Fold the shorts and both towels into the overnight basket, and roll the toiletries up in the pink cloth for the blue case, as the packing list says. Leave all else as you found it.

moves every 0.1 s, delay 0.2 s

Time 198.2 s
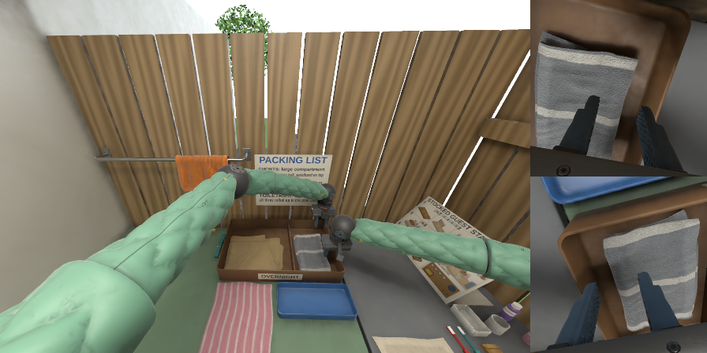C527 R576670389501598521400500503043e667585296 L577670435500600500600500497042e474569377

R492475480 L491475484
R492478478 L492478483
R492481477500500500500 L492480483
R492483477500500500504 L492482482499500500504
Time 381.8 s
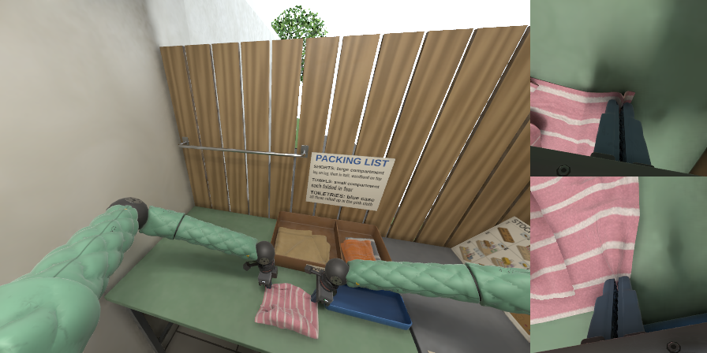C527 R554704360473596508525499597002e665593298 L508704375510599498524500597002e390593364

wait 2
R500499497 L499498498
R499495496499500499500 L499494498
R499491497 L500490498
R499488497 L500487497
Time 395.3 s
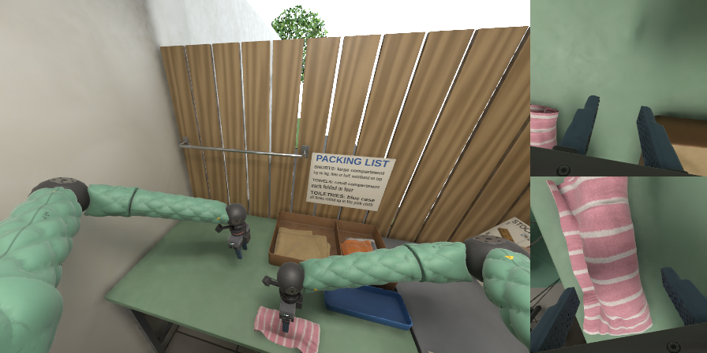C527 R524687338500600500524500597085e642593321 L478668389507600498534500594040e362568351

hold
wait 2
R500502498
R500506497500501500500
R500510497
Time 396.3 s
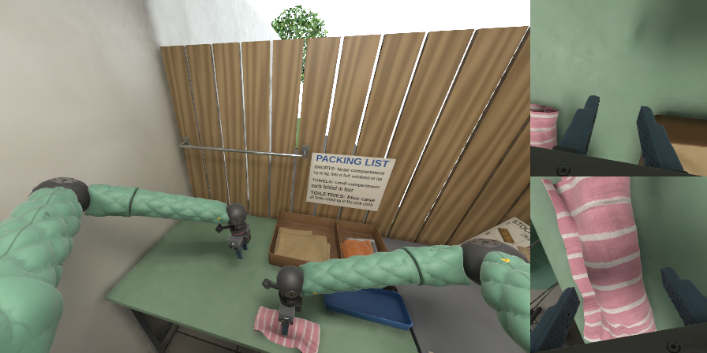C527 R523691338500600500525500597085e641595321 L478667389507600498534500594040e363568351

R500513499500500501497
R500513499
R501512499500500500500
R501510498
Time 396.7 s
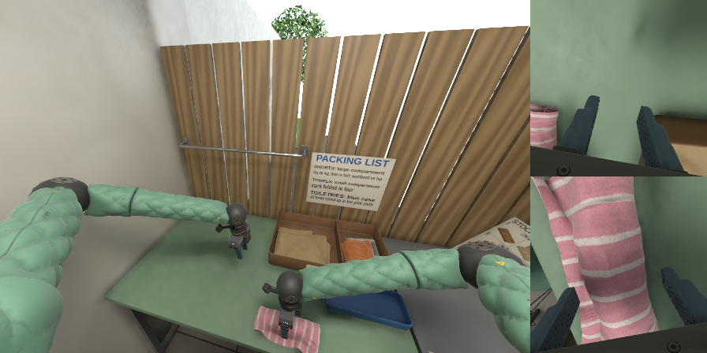C527 R524697337500600500525500597085e640598320 L478667389507600498534500594040e363568351

R501507499
R501504499
hold
hold
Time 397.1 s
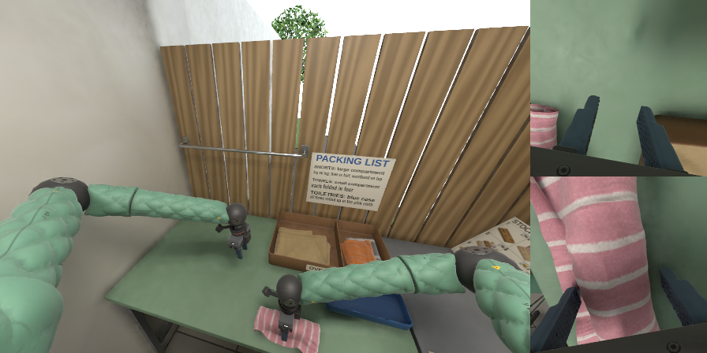C527 R524702337500600500525500597082e639601320 L478667389507600498534500594040e362568351

hold
R500499499500500500497
R500499499500500500496
hold
R501498498500500500497
hold
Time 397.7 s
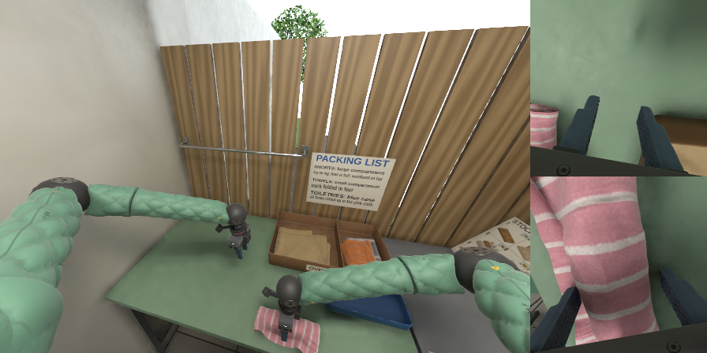C527 R523703337500600500525500597078e639602320 L478667389507600498534500594040e363568351

R501499499500500500497
hold
R500499499500500500497
hold
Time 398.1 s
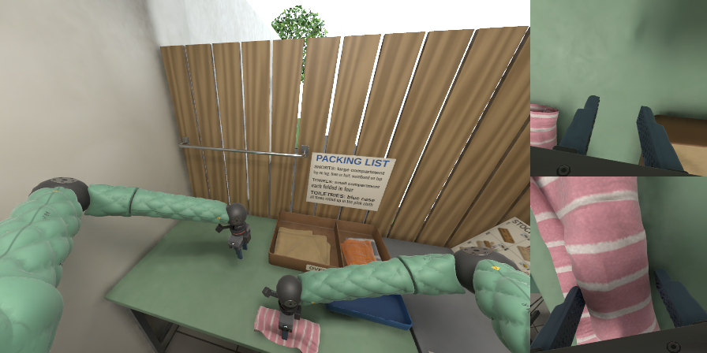C527 R524702337500600500525500597072e639601320 L478667389507600498534500594040e363568351

R501499499501500500497
R501499499
R501499498500500500497
hold
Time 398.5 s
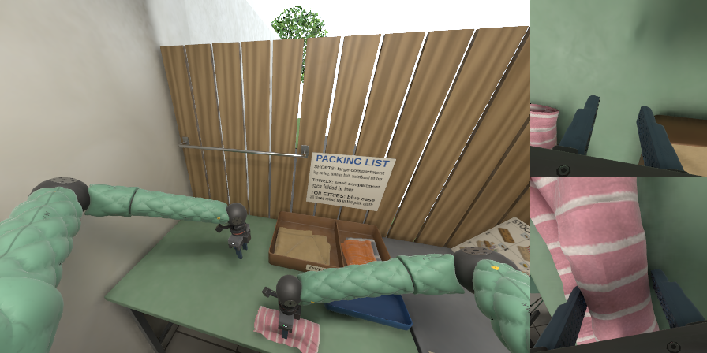C527 R524703337500600500525500597066e639602320 L479667389507600498534500594040e363568351

R500499499500500500497
hold
R501498499500500500497
R501498499
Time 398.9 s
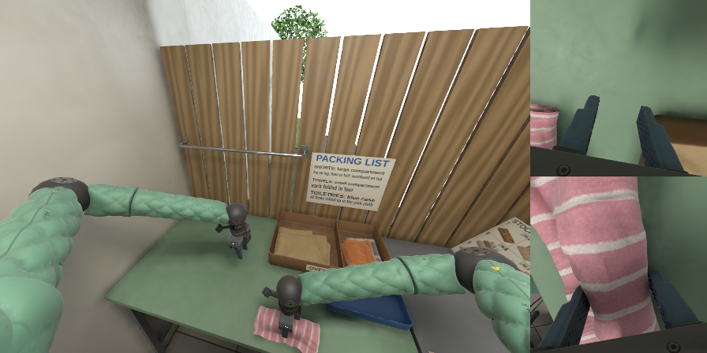C527 R524703337500600500525500597060e639602320 L478667389507600498534500594040e362568351

R501499499500500500497
hold
R500499499500500500497
hold
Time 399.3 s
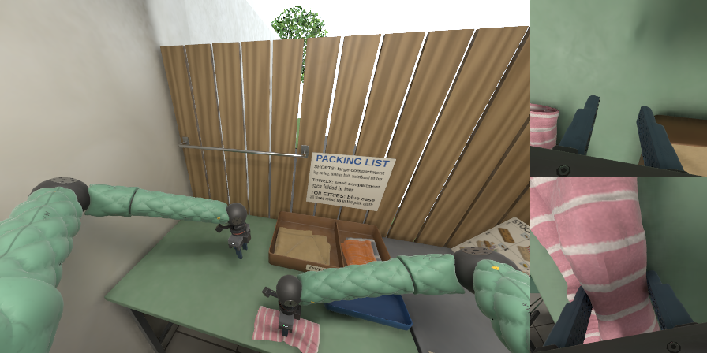C527 R524703337500600500525500597054e639602320 L478667389507600498534500594040e363568351

R501499499500500500497
hold
R501499498501500500497
hold
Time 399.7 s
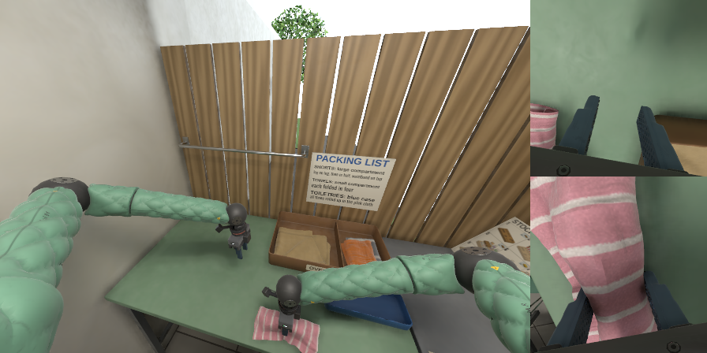C527 R524703337500600499525500597050e639602320 L478667389507600498534500594040e363568351

hold
hold
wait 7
R500491499
R500484499500500501500
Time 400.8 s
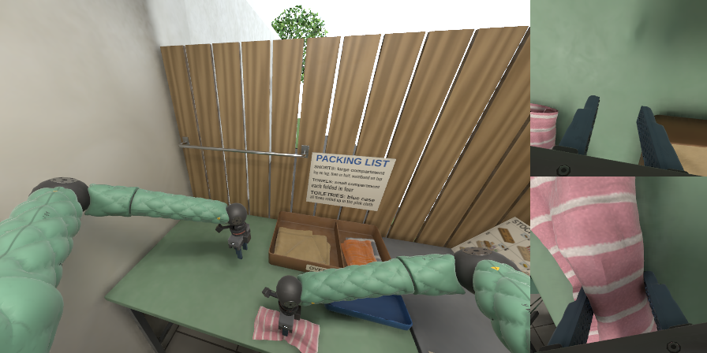C527 R524703337500600500525500597049e639602320 L478667389507600498534500594040e363568351

R501480500e502488503
R502480499
R502479500
R503480500
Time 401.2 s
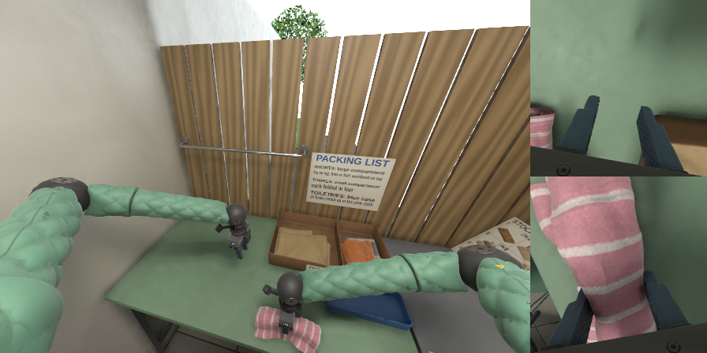C527 R524698337500600500525500597049e641599320 L478667389507600498534500594040e362568351

R506479501
R512479503
R518479505
R522480507
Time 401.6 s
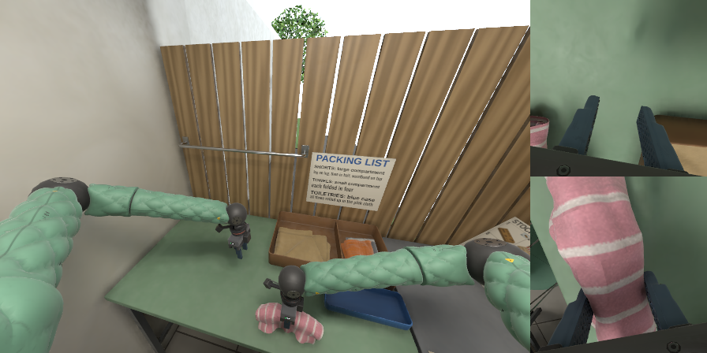C527 R525689338500600500525500597049e643593320 L478667389507600498534500594040e363568351

R525482508
R527486508e517484489
R528491507
R527494507
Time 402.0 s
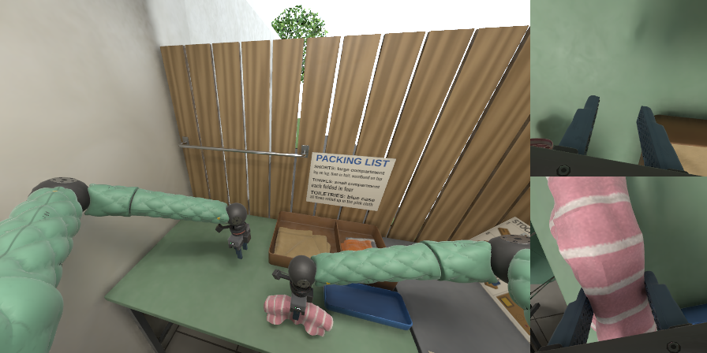C527 R533682341500600500525500597049e651587316 L478667389507600498534500594040e362568351

R527497506
R529497507
R530498507
R532498507
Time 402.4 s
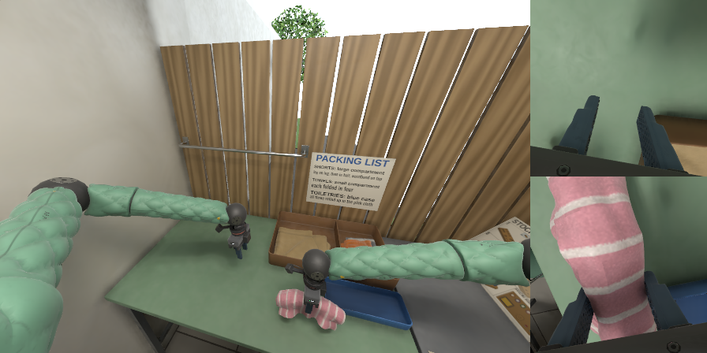C527 R545679345500600500525500597049e659582309 L478667389507600498534500594040e362568351

R533498506e515492484
R532497505e514490485
R532497506
R533498506
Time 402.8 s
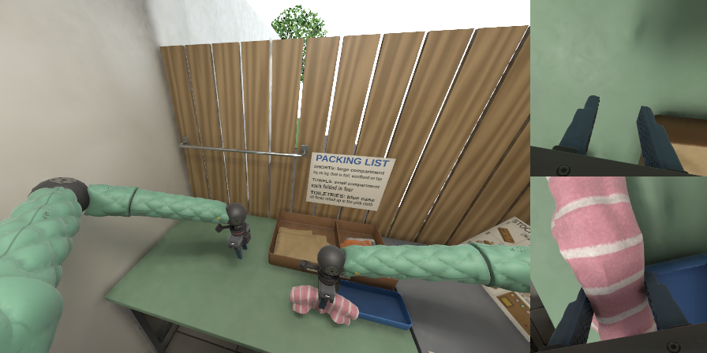C527 R558679348500600500525500597049e667579301 L478667389507600498534500594040e362568351

R532498505
R532498506
R531498506
R529499505
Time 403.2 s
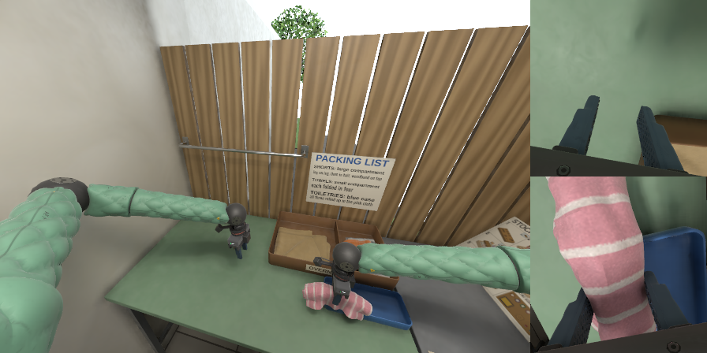C527 R571679351500600500525500597049e673576293 L478667389507600498534500594040e362568351

R529499505
R527499505e506495491
R525499505
R522500505
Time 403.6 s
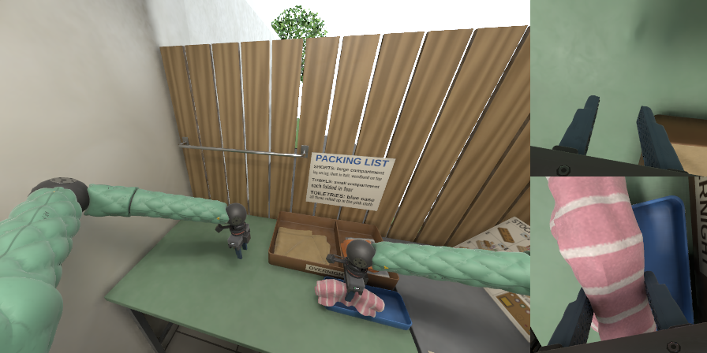C527 R584679354499600500525500597049e678574285 L478667389507600498534500594040e362568351

R522502505
R520504504
R517506503
R517508503
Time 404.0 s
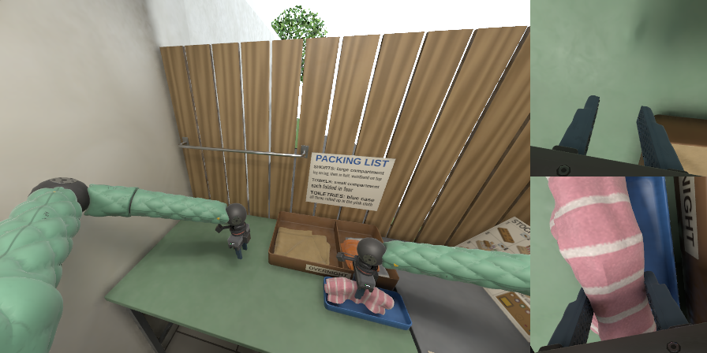C527 R594680357500600500525500597049e681573280 L478667389507600498534500594040e362568352

R516508503
R514507502
R508503501
hold
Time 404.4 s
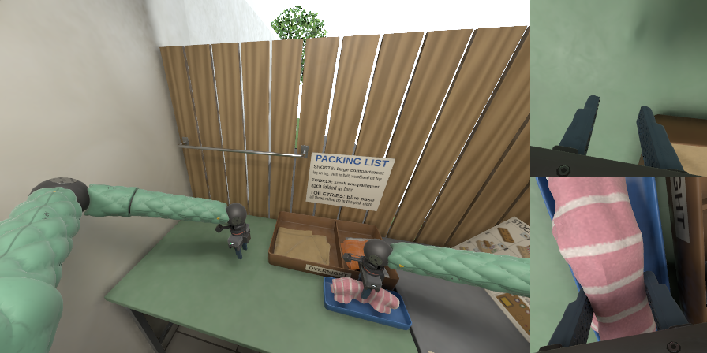C527 R601683358500600500525500597049e683574277 L478667389507600498534500594040e361568352

hold
hold
hold
hold
R499498499
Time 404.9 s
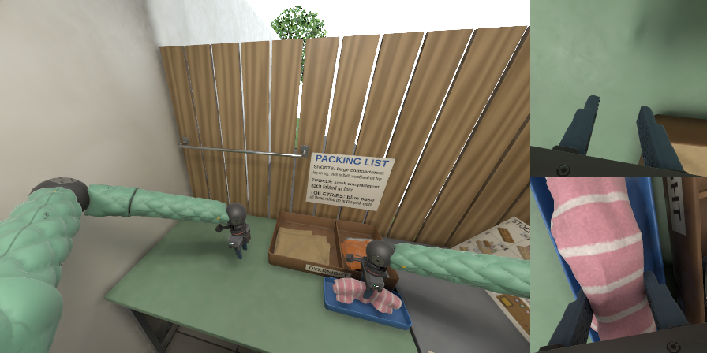C527 R603684359500600500525500597049e683574277 L478667389507600498534500594040e362568352

hold
hold
R499499499
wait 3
R500499500502500499500
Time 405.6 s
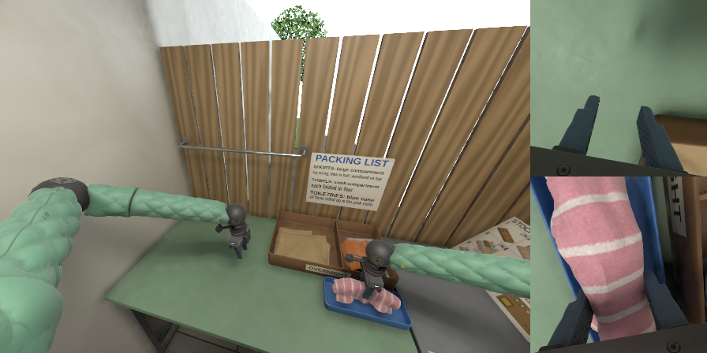C527 R603685359500600500525500597049e683574277 L478667389507600498534500594040e361568352

R501500501505500498500
R501501501507500498500
R501501501508500498500e500502500
R501502502510499498500
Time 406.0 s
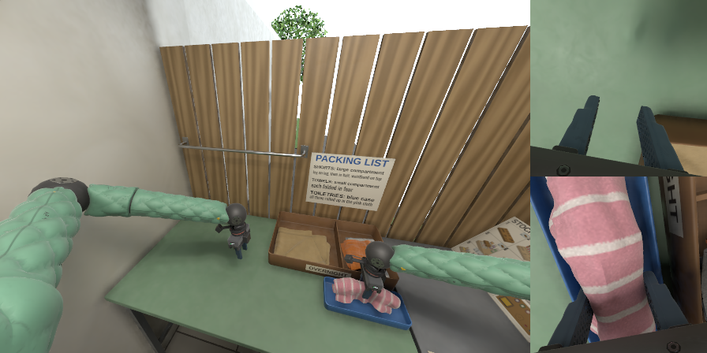C527 R603685360501600505525495597049e683574276 L478667389507600498534500594040e362568351

R501503502511500497500
R501504501511500497500
R500504502511500497500
R500504501510500497500
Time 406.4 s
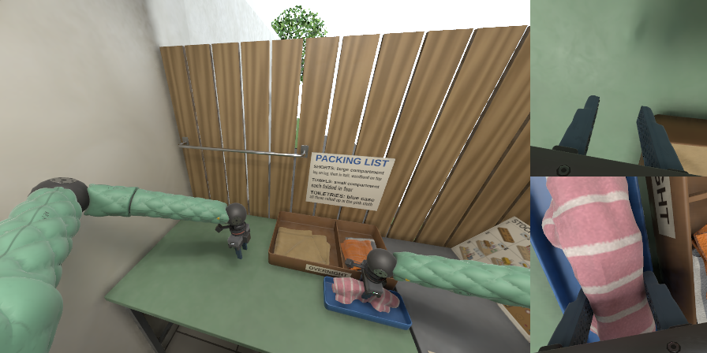C527 R603686361505598519524480595049e684575274 L478667389507600498534500594040e361568352

R500504501508500498500
R501503501506500498500
R500504500505500499500
R500504500504500499500e497504505
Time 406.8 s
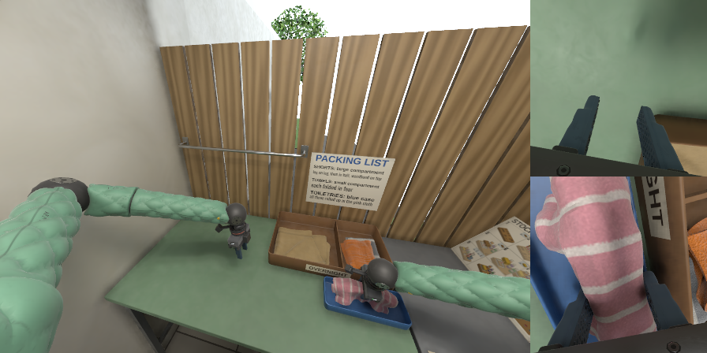C527 R604689362508594532523467592049e685579271 L478667389507600498534500594040e361568352

R500504499503500499500
R499504499
R499504499501500500500
R500504499502500500500
